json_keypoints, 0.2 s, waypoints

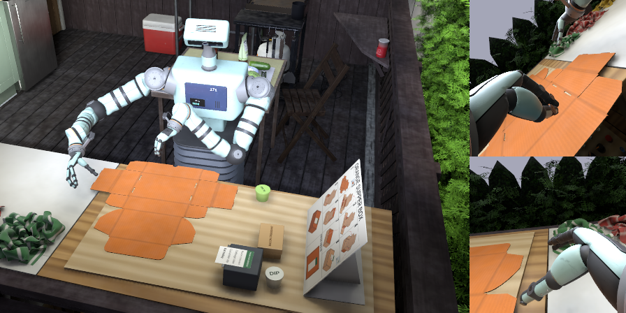R 643 -344 106, 38 71 -59, 91 -40 11, 81, tips 13 -10 103, 18 89 104, 3 90 105. L 384 -143 85, 24 -24 -94, -92 25 -30, 0, tips 12 -35 104, 18 -42 105, 3 -41 105. Base. Camera 2054 421 1263, -82 -12 -56, -17 99 4
{"right": {"points": [597.3, -429.6, 176.7, 597.7, -323.9, 100.8, 689.2, -364.1, 111.8], "thumb": [12.7, -10.5, 103.2], "index": [17.8, 89.1, 104.2], "middle": [3.4, 89.7, 105.2]}, "left": {"points": [355.1, -114.8, 197.7, 374.7, -141.0, 81.8, 393.1, -146.0, 87.8], "thumb": [11.9, -35.0, 103.9], "index": [18.2, -42.1, 105.3], "middle": [3.2, -40.8, 105.1]}, "base": [0.0, 0.0, 0.000]}

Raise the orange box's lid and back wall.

{"right": {"points": [640.5, -428.0, 149.5, 642.1, -322.1, 73.9, 733.2, -363.2, 85.2], "thumb": [12.7, -10.7, 103.5], "index": [17.8, 89.0, 104.3], "middle": [3.4, 89.6, 105.3]}, "left": {"points": [353.2, -112.1, 162.4, 370.2, -137.5, 46.0, 388.7, -142.5, 51.5], "thumb": [13.2, -37.5, 103.7], "index": [17.2, -39.7, 105.1], "middle": [3.3, -40.0, 105.1]}, "base": [0.2, 0.3, 0.000]}
